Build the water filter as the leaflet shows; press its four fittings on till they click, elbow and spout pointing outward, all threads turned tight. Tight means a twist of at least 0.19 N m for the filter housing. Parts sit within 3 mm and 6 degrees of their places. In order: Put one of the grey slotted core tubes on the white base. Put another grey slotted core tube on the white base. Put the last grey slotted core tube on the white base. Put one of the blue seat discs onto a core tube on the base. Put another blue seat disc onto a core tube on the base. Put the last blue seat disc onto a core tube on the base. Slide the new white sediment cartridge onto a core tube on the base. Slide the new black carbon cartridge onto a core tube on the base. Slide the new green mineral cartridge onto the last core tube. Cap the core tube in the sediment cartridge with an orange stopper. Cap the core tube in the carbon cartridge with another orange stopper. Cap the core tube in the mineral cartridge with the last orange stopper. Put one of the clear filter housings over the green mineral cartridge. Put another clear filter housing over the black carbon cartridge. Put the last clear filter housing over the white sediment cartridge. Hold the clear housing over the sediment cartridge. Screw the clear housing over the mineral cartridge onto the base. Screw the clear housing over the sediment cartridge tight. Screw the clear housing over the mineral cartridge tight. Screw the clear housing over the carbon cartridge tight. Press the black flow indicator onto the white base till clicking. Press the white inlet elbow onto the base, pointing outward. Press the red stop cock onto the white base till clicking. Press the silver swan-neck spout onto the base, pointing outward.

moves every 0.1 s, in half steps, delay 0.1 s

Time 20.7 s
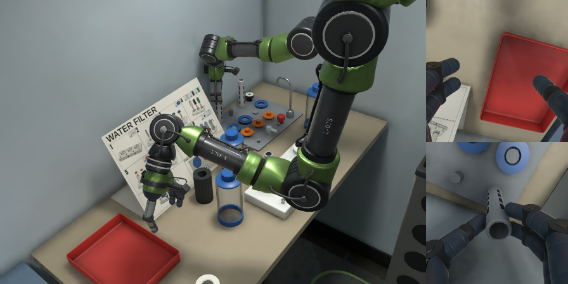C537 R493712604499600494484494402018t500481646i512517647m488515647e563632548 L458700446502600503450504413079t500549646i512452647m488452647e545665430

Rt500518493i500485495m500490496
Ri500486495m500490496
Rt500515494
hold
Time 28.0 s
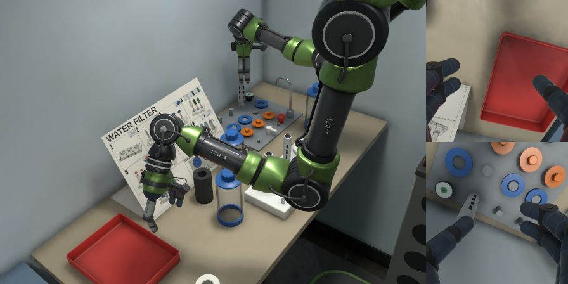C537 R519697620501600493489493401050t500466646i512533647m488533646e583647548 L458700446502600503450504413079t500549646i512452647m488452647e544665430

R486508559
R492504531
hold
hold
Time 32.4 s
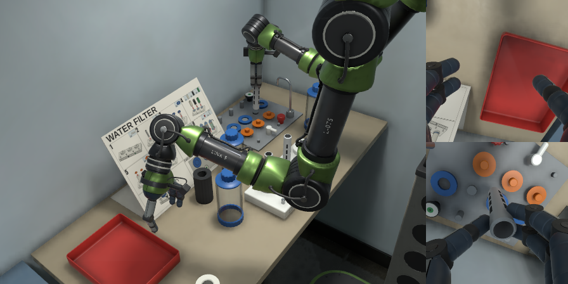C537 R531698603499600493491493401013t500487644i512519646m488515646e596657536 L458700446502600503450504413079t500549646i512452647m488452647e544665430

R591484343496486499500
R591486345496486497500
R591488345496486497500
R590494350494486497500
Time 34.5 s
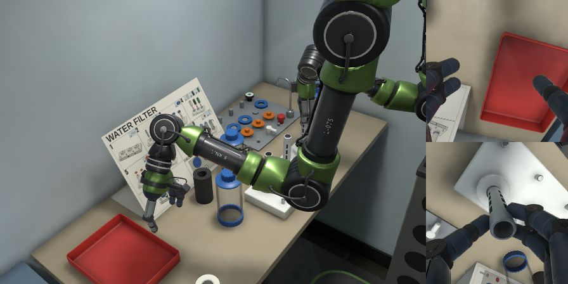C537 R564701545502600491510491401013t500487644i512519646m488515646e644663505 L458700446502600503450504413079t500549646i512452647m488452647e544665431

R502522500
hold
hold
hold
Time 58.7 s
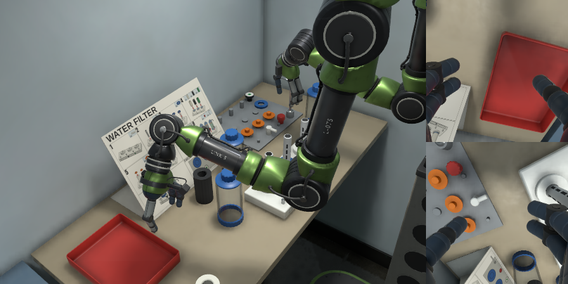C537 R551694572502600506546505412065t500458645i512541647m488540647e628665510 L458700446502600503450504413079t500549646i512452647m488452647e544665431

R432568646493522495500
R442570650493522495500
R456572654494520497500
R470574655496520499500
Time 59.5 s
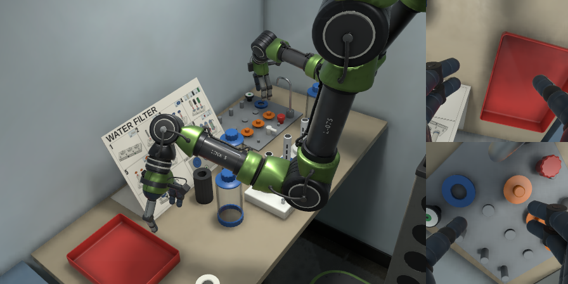C537 R536717619507600497525495403065t500458645i512541647m488540647e597656541 L458700446502600503450504413079t500549646i512452647m488452647e544665430

R506552559505510511500
R505538537505508509500
R504522519
hold
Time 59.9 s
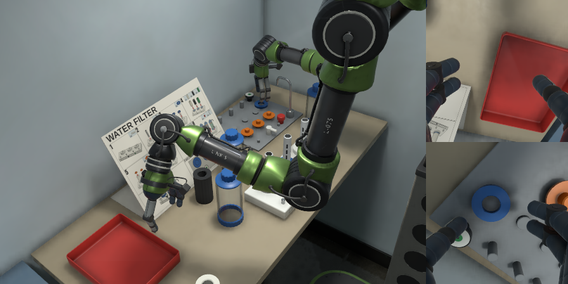C537 R537726631501600497519497402065t500458645i512541647m488540647e594651550 L458700446502600503450504413079t500549646i512452647m488452647e545665430

hold
hold
hold
R502500498
hold
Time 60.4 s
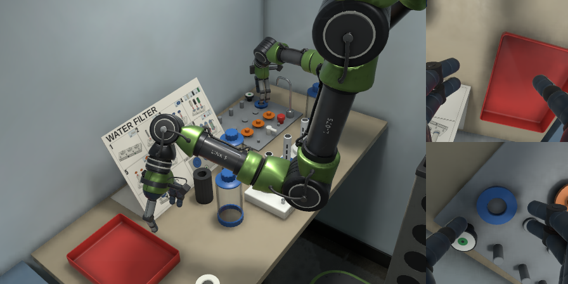C537 R537728632500600498518498402065t500458645i512541647m488540647e594651551 L458700446502600503450504413079t500549646i512452647m488452647e544665430

R502512498
R502526498
R500540498
R500546498
R500540498500500500500
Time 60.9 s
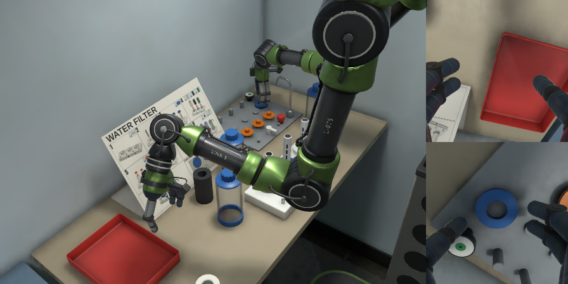C537 R537731632500600498518498402065t500458645i512541647m488540647e593650552 L458700446502600503450504413079t500549646i512452647m488452647e544665430

R500530498
R502516498
hold
hold
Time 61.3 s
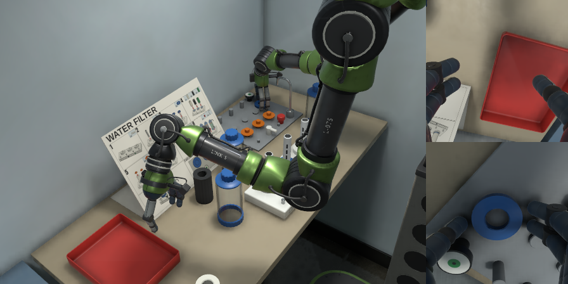C537 R536737632500600498518498402065t500458645i512541647m488540647e591648554 L458700446502600503450504413079t500549646i512452647m488452647e544665430

R502502498
hold
Rt500499501
Rt500504501i500496500m500496500
R502504498t500505500i500495500
Rt500505500i500495500m500495500
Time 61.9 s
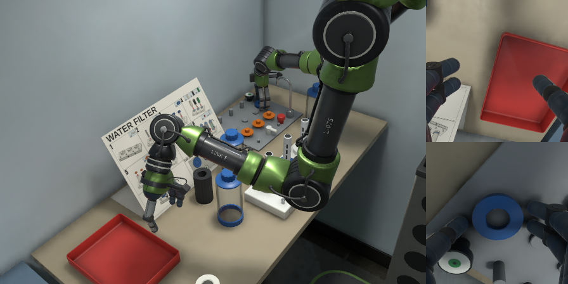C537 R536737632500600499518499402064t500459646i512540647m488540647e591648554 L458700446502600503450504413079t500549646i512452647m488452647e544665430

Rt500505500i500495500m500495500
Rt500505500i500495500m500495500
Rt500505500i500495500m500495500
Rt500505500i500495500m500495500
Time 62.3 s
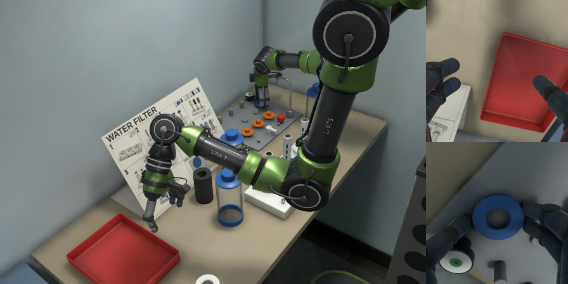C537 R536737632500600499518499402055t500462645i512534647m488535647e591648554 L458700446502600503450504413079t500549646i512452647m488452647e544665430

Rt500505500i500495500m500494500
Rt500501500i500500499
Ri500501500m500498500
Rt500504499i500497499m500498499
Rt500508499i500494499m500495499
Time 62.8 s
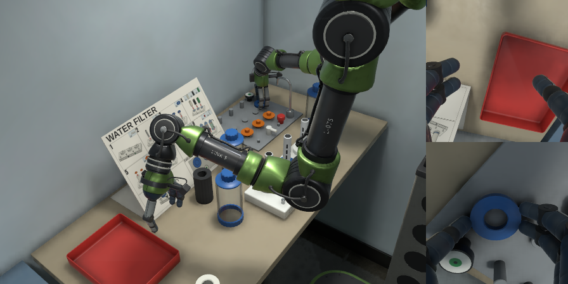C537 R536737632500600499518499402051t500463645i512531646m488531647e591648554 L458700446502600503450504413079t500549646i512452647m488452647e544665430

Rt500511499i500492499m500493499
Rt500510499m500493499
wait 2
R505492495
R505478495
R503458496
R498442498498500500500
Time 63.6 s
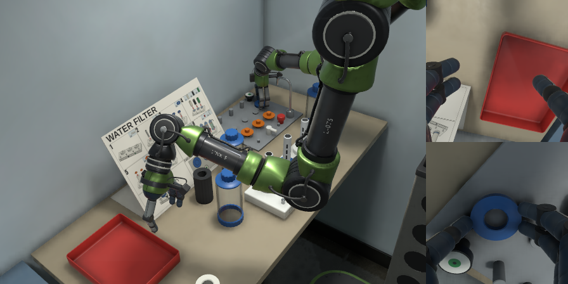C537 R537736632500600498518498402048t500465645i512531647m488530647e591648553 L458700446502600503450504413079t500549646i512452647m488452647e544665430

R489434489496500497500
R477428475494500497500
R468414449493500495500
R472404424493500495500
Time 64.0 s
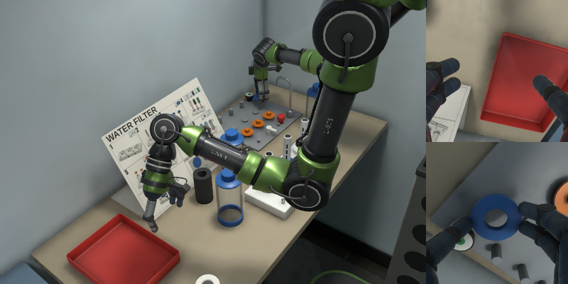C537 R535727631501600497518497402048t500465645i512531647m488530647e592650551 L458700446502600503450504413079t500549646i512452647m488452647e544665430

R490402394
R515408373
R541422356500500500500
R560432349502500502500
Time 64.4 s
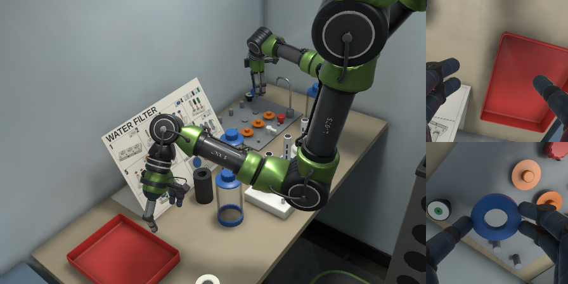C537 R532713617503600495518494402048t500465645i512531647m488530647e595655542 L458700446502600503450504413079t500549646i512452647m488452647e544665430

R572440348504500503500
R579446347504500503500
R578446349502500502500
R578448349502500502500
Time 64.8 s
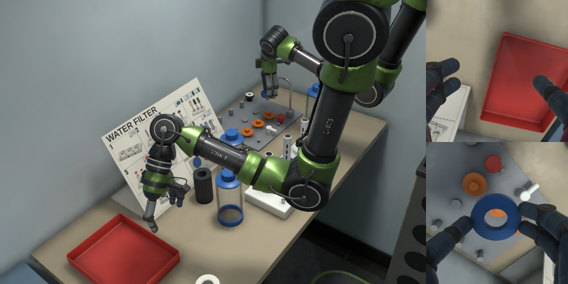C537 R541702594501600497518497402048t500465645i512531647m488530647e610663525 L458700446502600503450504413079t500549646i512452647m488452647e544665430

R575448346
R573450346
R568462350
R565476359
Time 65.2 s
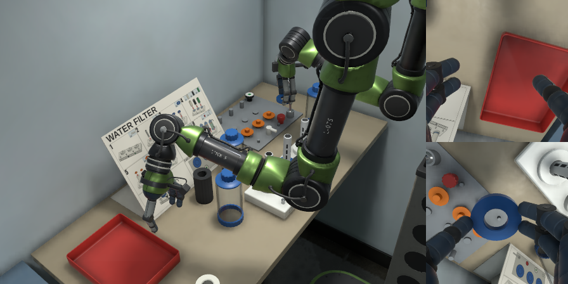C537 R552694570500600499518499402048t500465645i512531647m488530647e626665511 L458700446502600503450504413079t500549646i512452647m488452647e544665430

R556496378
R547510399500500500500
R536518428
R524518453502500500500
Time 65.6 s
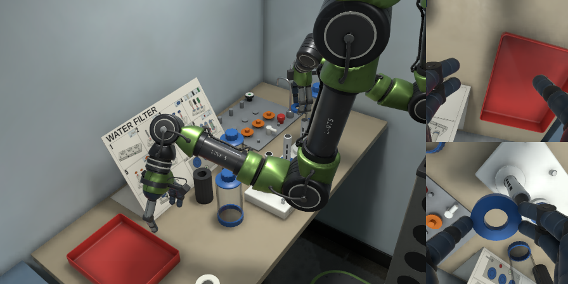C537 R561692550500600499518499402048t500465645i512531647m488530647e642664506 L458700446502600503450504413079t500549646i512452647m488452647e544665431

R516512474
hold
hold
hold
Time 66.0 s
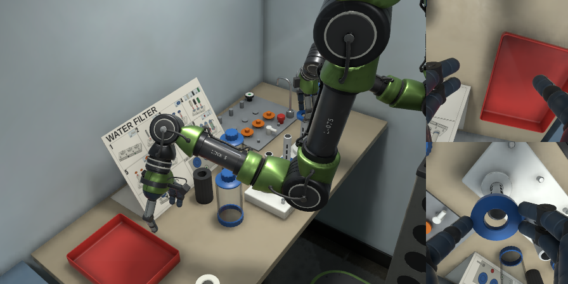C537 R564694544500600500518500402048t500465645i512531647m488530647e648663506 L458700446502600503450504413079t500549646i512452647m488452647e544665431

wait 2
R502508498500500498500
R502516498503500496500
R500526498
R500532498
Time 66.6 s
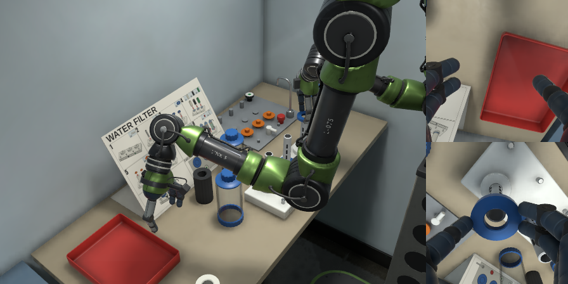C537 R564696544501600500518500402048t500465645i512531647m488530647e648663506 L458700446502600503450504413079t500549646i512452647m488452647e544665431

R502552500
R502572500
R502590500
R502596500
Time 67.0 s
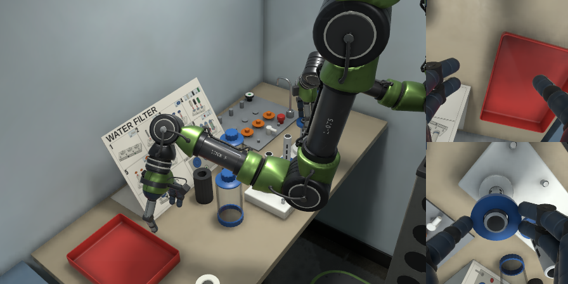C537 R564703544502600501518500402048t500465645i512531647m488530647e649662506 L458700446502600503450504413079t500549646i512452647m488452647e544665431

R502592500
R502580498
R502560498
R502542498
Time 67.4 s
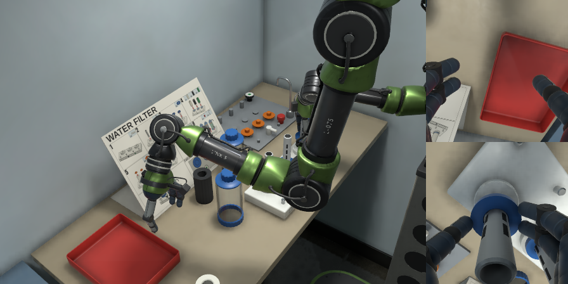C537 R564717544502600500518500402048t500465645i512531647m488530647e650662506 L458700446502600503450504413079t500549646i512452647m488452647e544665431

hold
hold
R502504500
hold
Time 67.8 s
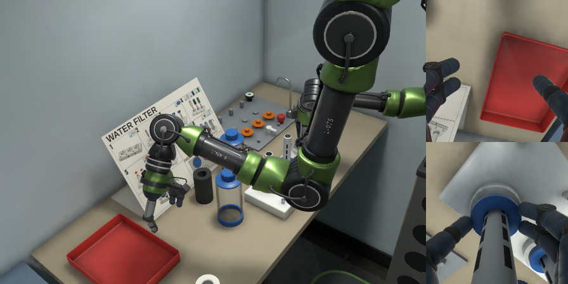C537 R564722544502600501518500402048t500465645i512531647m488530647e650662506 L458700446502600503450504413079t500549646i512452647m488452647e544665431

hold
hold
R502498498t500507499i500494499m500495499 L507502491500496500500
R502496498t500502500i500498500m500498500 L513508478500492500500
R502494498t500499500i500501500m500501500 L523516461500486500500
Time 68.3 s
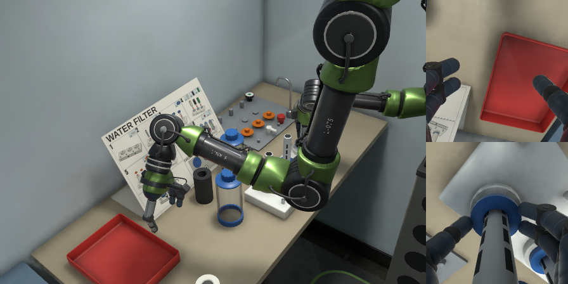C537 R564723544502600501518500402048t500465645i512531647m488531647e650662506 L458700446502600503450504413079t500549646i512452647m488452647e544665430

R502492498t500498500i500502500m500502500 L529520447500482500500
R502482500t500497500i500503500m500503500 L529518449500482500500
R502472500t500496500i500504500m500504500 L524514459500486500500
R512462500498500498500t500489500i500513500m500513500 L513508476
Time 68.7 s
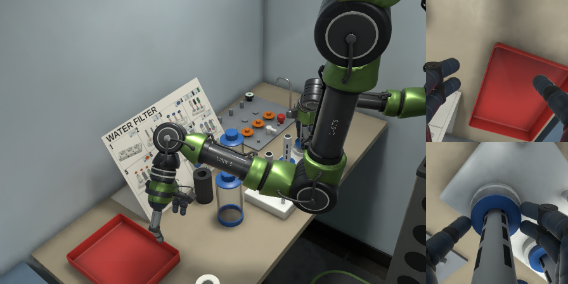C537 R564722544502600501518500402053t500463645i512533647m488533647e650662506 L461703439502600504458504410079t500549646i512452647m488452647e549665429

R526460501497500494500t500489500i500514500m500514500
R558460502494500485500t500492500
R592462504492500481500t500497500
R622462508493508489500
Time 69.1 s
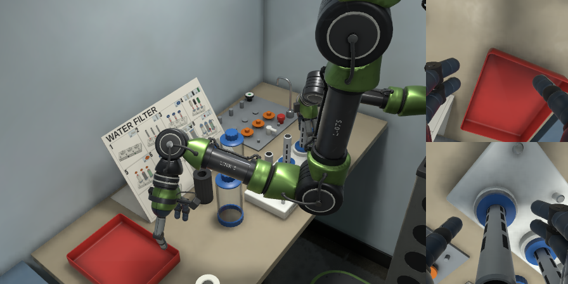C537 R568716544504600499518498402077t500452646i512546647m488546647e652662505 L463704436502600504461504408079t500549646i512452647m488452647e550665428

R638462512498516502500
R629460515500526512500
R609460514500530516500
R577466512500526512500
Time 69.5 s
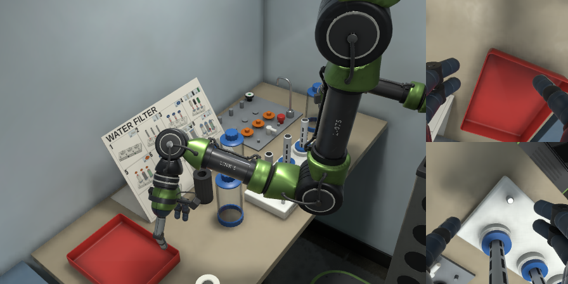C537 R587710546506600496512495401079t500451646i512547647m488547647e663656494 L463704436502600504461504408079t500549646i512452647m488452647e550665428

R551474509501520508500
R528484506
hold
hold
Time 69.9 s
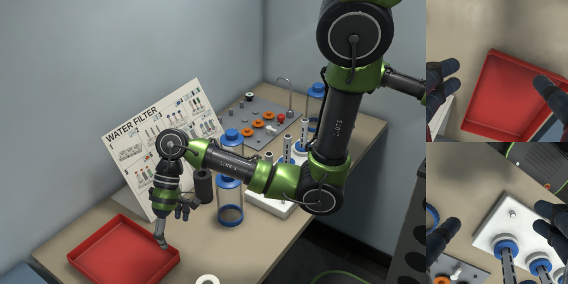C537 R597705548500600496500496400079t500451646i512547647m488547647e667651482 L463704436502600504461504408079t500549646i512452647m488452647e550665428

hold
hold
hold
R502496498 L502496500
R502484498e500484498 L502484500e500484500
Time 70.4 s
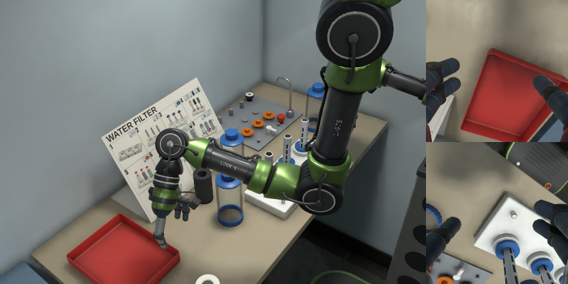C537 R597705548500600496499496400079t500451646i512547647m488547647e667651482 L463704436502600504461504408079t500549646i512452647m488452647e550665428

R502466500e500466498 L502466500e500466500
R502448500e498450500 L502446498e500450500
R500432500e498444500 L502432498e498442500
R500432498e498442500 L502430498e498442500
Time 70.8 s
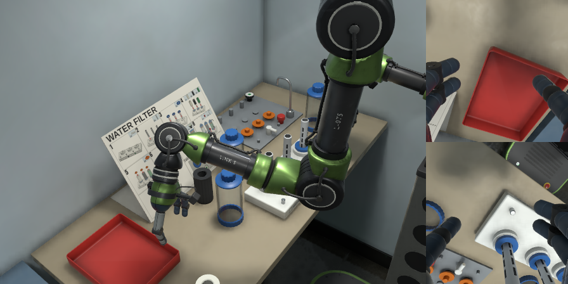C537 R597700548500600496499496400079t500451646i512547647m488547647e667647482 L463699436502600504461504408079t500549646i512452647m488452647e550662428

R500434498e500442500 L502434500e498442500
R502440498e500442500 L500440500e500442500
R502442500e498442498 L500442500e500442500
R502444500e498442498 L500444500e500442500
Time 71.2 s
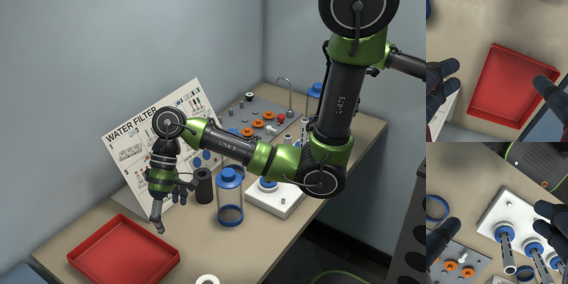C537 R597690548500600496499496400079t500451646i512547647m488547647e667638482 L463689436502600504461504408079t500549646i512452647m488452647e550652428

R502454500e498442498 L502454500e504442499
hold
hold
hold
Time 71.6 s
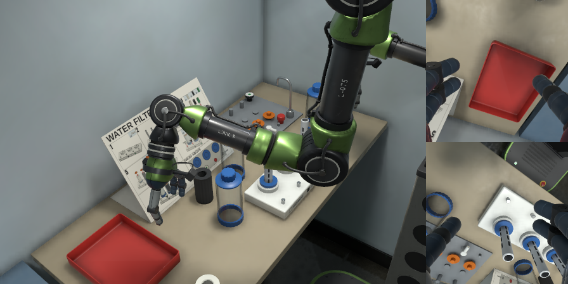C537 R597683548500600496499496400079t500451646i512547647m488547647e667629482 L463682436502600504461504408079t500549646i512452647m488452647e550644428

hold
hold
L505504491500498500500
L513512478
L528530455500494500500
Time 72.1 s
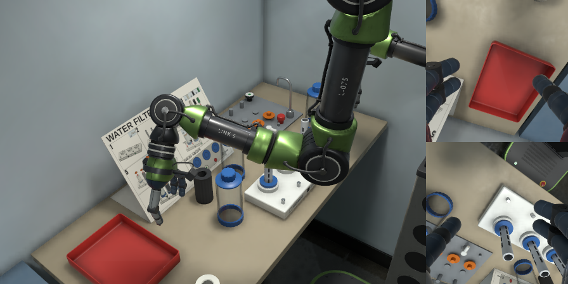C537 R597683548500600496499496400079t500451646i512547647m488547647e667628482 L463682436502600504461504408079t500549646i512452647m488452647e550643428

L543546433500492500500
L560566409500488500500
L569578392500486500500
L573582387500486502500
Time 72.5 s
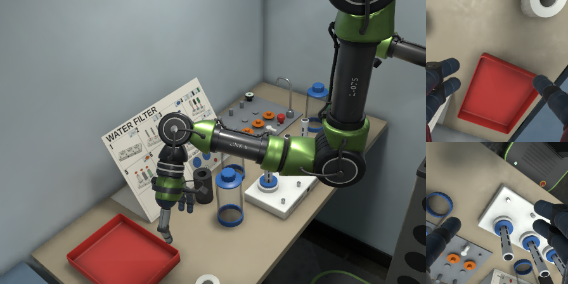C537 R597683548500600496499496400079t500451646i512547647m488547647e667628482 L469690425502600504465505406079t500549646i512452647m488452647e557643426

L573580391500486502500
L565570406498488502500
L555558422498488500500
L540542443
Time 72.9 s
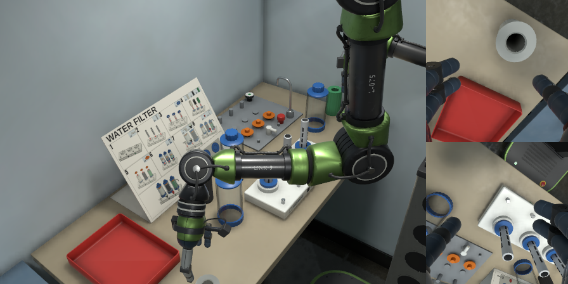C537 R597683548500600496499496400079t500451646i512547647m488547647e667628482 L480702409501600505472505404079t500549646i512452647m488452647e569642427

L527528461498494500500
L515516478
L509508489
hold
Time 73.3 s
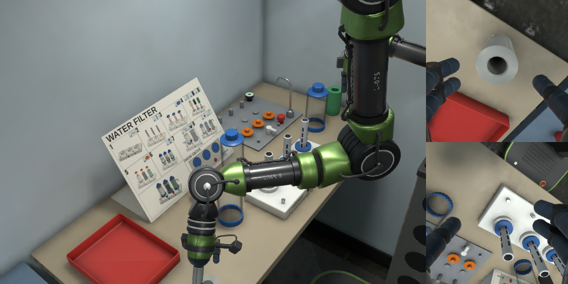C537 R597683548500600496499496400079t500451646i512547647m488547647e667628482 L484707402501600504475504403079t500549646i512452647m488452647e573642429

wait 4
L500500500
L498500500
hold
hold
hold
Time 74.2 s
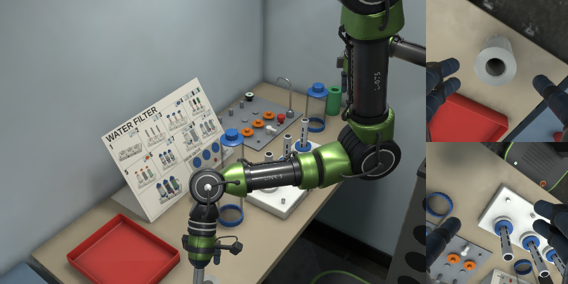C537 R597683548500600496499496400079t500451646i512547647m488547647e667628482 L484707402501600504475504403079t500549646i512452647m488452647e573642429

L500514502t500496500i500504500m500504500
L499530504
L499548504502500502500t500496500i500505500m500505500
L499556504t500495500i500505500m500505500
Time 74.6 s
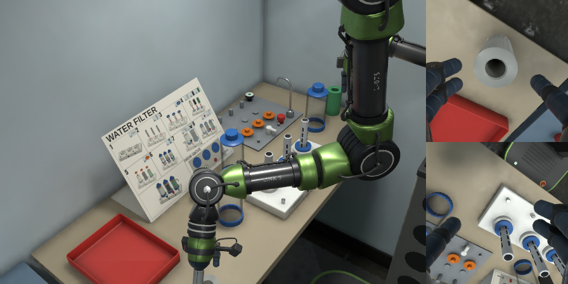C537 R597683548500600496499496400079t500451646i512547647m488547647e667628482 L484710402501600504475504403073t500545646i512455647m488455647e572642429

L500554502i500505500m500505500
L500546502t500495500i500505500m500505500
L500534500t500495500i500505500m500505500
L500522500t500495500i500505500m500505500
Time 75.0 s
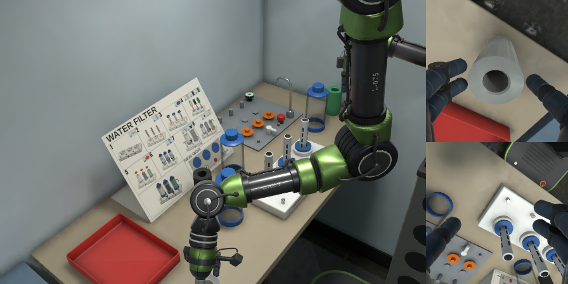C537 R597683548500600496499496400079t500451646i512547647m488547647e667628482 L484718403501600505475505403063t500540646i512461647m488461647e571642428

Lt500495500i500505500m500505500
Lt500495500i500505500m500505500
Lt500495500i500505500m500505500
Lt500495500i500501500m500505500
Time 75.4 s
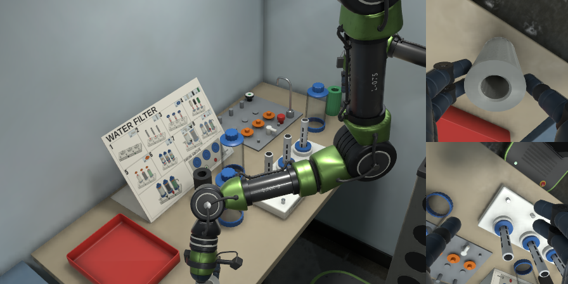C537 R597683548500600496499496400079t500451646i512547647m488547647e667628482 L484720403500600505475504403051t500534646i512466647m488466647e571642428

Lt500496499i500503499m500503499
Lt500488497i500510498m500509498
Lt500480494i500516496m500515496
Lt500478493i500518496m500517496
Lt500478494i500519496m500518496
Lt500479494
hold
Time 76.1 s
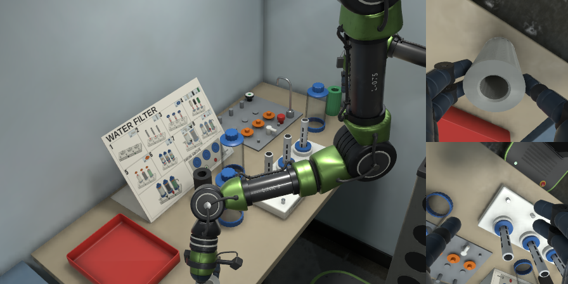C537 R597683548500600496499496400079t500451646i512547647m488547647e667628482 L484720403500600504475504403048t500532645i512466646m488468646e571642428

hold
L502484500
L502468500
L502444502
L501426508500502500500
L500414532498508498500
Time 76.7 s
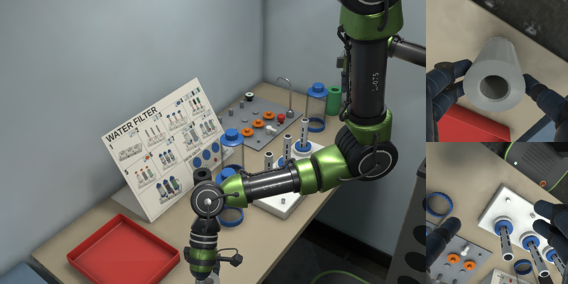C537 R597683548500600496499496400079t500451646i512547647m488547647e667628482 L484716403500600504475504403048t500532645i512466646m488468646e572642429

L502410565499514496500
L504410605499524492500
R500500500 L509412634499534492500
L520414654501542492500
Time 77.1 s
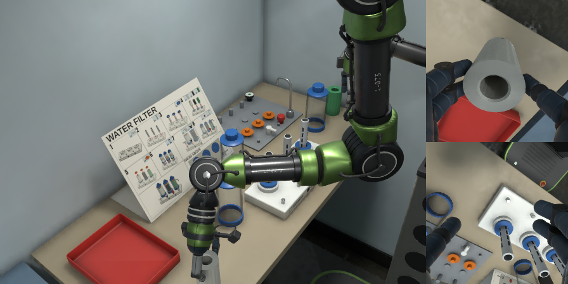C537 R597683548500600496499496400079t500451646i512547647m488547647e667628482 L484703411502600503470504405047t500532645i512466646m488468646e574641427

L533418662501550492500
L554418660503556494500
L572420655503564496500
L592422647504570499500
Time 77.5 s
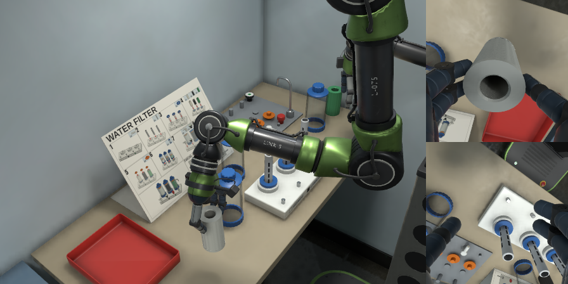C537 R597683548500600496499496400079t500451646i512547647m488547647e667628482 L488690435506600501448504415047t500532645i512466646m488468646e574641420

L603426641504574501500
L611432638506578501500
L613440638506582501500
L608452645508584499500
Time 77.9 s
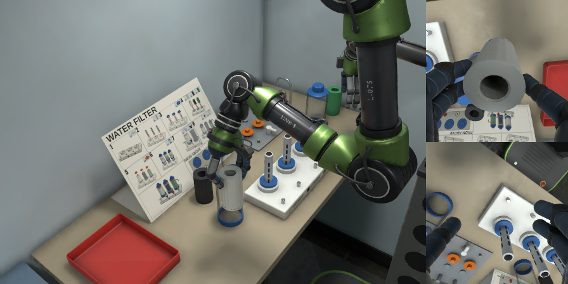C537 R597683548500600496499496400079t500451646i512547647m488547647e667628482 L503678457506600500420504441047t500532645i512466646m488468646e574640409

L601464652508586499500
L588480659508584497500
L578496658506582497500
L566512640504572497500
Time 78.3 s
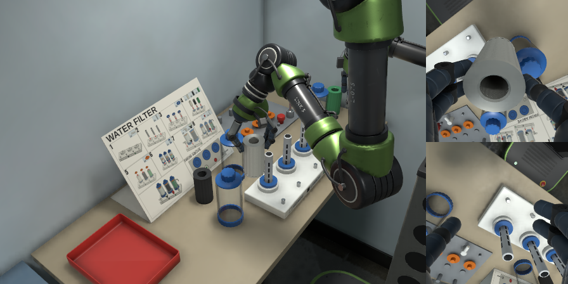C537 R597683548500600496499496400079t500451646i512547647m488547647e667628482 L518672480505600500402505482047t500532645i512466646m488468646e564641407

L555520616502560498500
L539522586500544498500
L527520558500532500500
hold
